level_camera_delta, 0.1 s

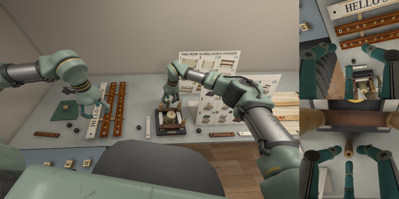R 127 561 454, 0 100 0, -89 0 45, 37, tips 0 -26 146, 23 13 146, -23 13 147. L -242 431 287, 0 100 -1, -36 1 93, 61, tips 0 38 147, 33 -19 147, -33 -19 146. Base. Head 8 50. Camera 1429, 0 77 63, 100 0 0

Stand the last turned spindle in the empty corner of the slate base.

R499514501500500500499t500500500i500500500m500500500 L500500500500500500499t500500500i500500500m500499500 B500500500
